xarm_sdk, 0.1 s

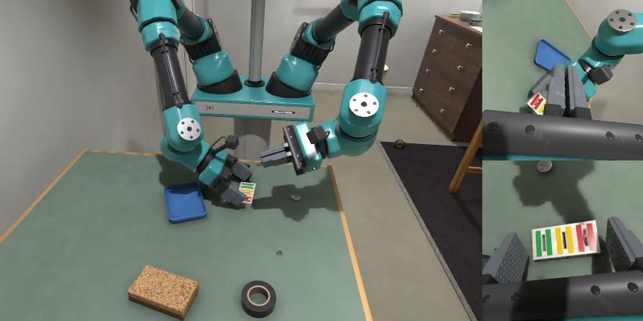R 667 4 34, 7 82 -56, 100 -8 1, 94. L 738 60 165, 21 -94 -28, -76 -34 55, 2. Camera 1310 47 537, -83 -6 -55, -9 100 2
right.set_servo_cartesian([666.6, 4.4, 34.4, 179.2, -55.8, 85.8])
right.set_gripper_position(847)
left.set_servo_cartesian([737.7, 60.0, 164.9, 117.3, -51.6, -9.4])
left.set_gripper_position(18)

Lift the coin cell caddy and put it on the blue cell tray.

right.set_servo_cartesian([666.5, 4.4, 25.7, 179.1, -55.8, 85.8])
left.set_servo_cartesian([737.7, 59.9, 165.0, 117.4, -51.5, -9.5])
left.set_gripper_position(0)
